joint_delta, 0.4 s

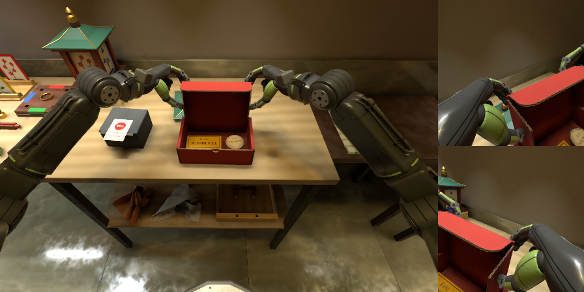R joints 48 36 -39 100 51 -51 39, 599 -91 166, 22 54 -81, 92 15 36, 53, tips 15 12 125, 23 80 125, 6 80 125, -10 40 66, -21 39 60. L joints 50 38 -41 98 57 -48 34, 600 103 167, 20 -55 -81, -92 19 -36, 53, tips 15 -12 125, 24 -80 125, 6 -80 125, -10 -40 66, -21 -39 59. Torso joints 394. Base. Head 0 50. Camera 101 0 538, 64 0 -77, 0 -100 0

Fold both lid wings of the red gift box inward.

R498504499507504499497493t501506500i500495500m500495500r500500499l501500499 L497504501506507500497493t501494499i500505500m500504500l500500499 B500500500
